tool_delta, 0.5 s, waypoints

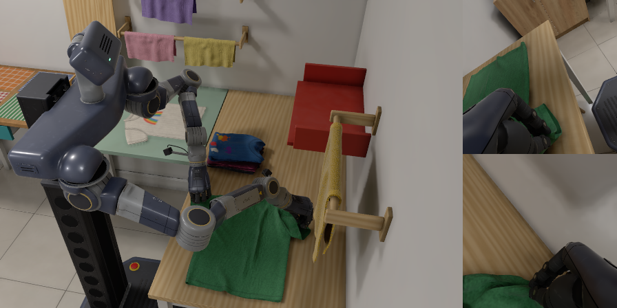R 234 1126 989, 11 99 2, 98 -11 19, 0, tips 16 42 125, 22 52 126, 7 50 127, -12 47 122, -28 49 109. L -133 1135 1093, 0 100 9, -8 -9 99, 0, tips 14 -39 125, 21 -50 125, 6 -48 125, -13 -47 122, -28 -49 109. Base. Camera 1982, 0 64 77, 100 0 0

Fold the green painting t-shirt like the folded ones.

R519541505489504479500t503534481i497479490m499487493r500500500l500500500 L506524502513500510500t505465482i497520490m499509495r500500500l500500500
